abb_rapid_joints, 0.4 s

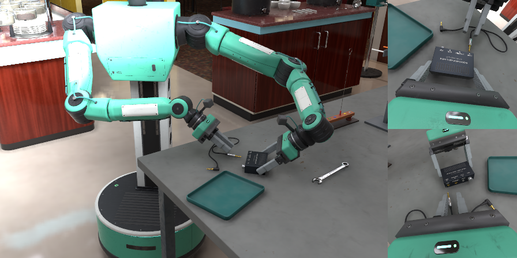R joints 57 -13 -81 77 -139 43 16, 500 387 843, 23 79 -57, 96 -29 0, 21. L joints 46 65 -50 67 122 -93 76, 553 500 821, -11 -74 -66, -99 14 1, 100. Torso joints 577. Camera 1692 390 1468, -90 -9 -43, -10 100 -1
T_ROB_R: MoveAbsJ [57.2,-12.5,-80.9,76.9,-138.7,42.9,16.4], vmax, fine, tool0;
T_ROB_R: g_MoveTo 21.4;
T_ROB_L: MoveAbsJ [45.7,65.4,-50.0,66.7,121.9,-93.4,76.4], vmax, fine, tool0;
T_ROB_L: g_MoveTo 99.7;
Set_torso [576.6];

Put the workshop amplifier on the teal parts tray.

T_ROB_R: MoveAbsJ [52.2,-13.9,-78.5,79.1,-161.3,53.6,37.8], vmax, fine, tool0;
T_ROB_L: MoveAbsJ [45.7,65.4,-50.0,66.6,121.8,-93.3,76.0], vmax, fine, tool0;
T_ROB_L: g_MoveTo 75.0;
